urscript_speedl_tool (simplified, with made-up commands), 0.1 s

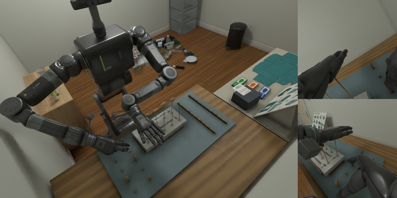R -234 777 448, 32 82 48, 84 0 -55, 96, tips 16 -12 123, 24 104 125, 6 106 126, -10 40 66, -22 39 60. L -74 753 428, 28 84 -46, -53 54 66, 29, tips 56 -104 74, 27 -143 96, 4 -154 102, -18 -145 97, -40 -123 85. Base. Camera 878, -7 72 69, 100 10 0

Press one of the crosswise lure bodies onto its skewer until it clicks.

right: speedl(in_tool([0.002, -0.003, -0.001, 0.00, 0.00, 0.00]), a=5)
right: rq_move(0)
right: set_thumb([0.000, 0.000, 0.000])
right: set_index([0.000, 0.000, 0.000])
right: set_middle([0.000, 0.000, 0.000])
right: set_ring([0.000, 0.000, 0.000])
right: set_little([0.000, 0.000, 0.000])
left: speedl(in_tool([-0.014, 0.012, 0.046, 0.21, 0.00, -0.08]), a=5)
left: rq_move(177)
left: set_thumb([0.000, 0.000, 0.000])
left: set_index([0.000, 0.000, 0.000])
left: set_middle([0.000, 0.000, 0.000])
left: set_ring([0.000, 0.000, 0.000])
left: set_little([0.000, 0.000, 0.000])
set_base([0.000, 0.000, 0.00])
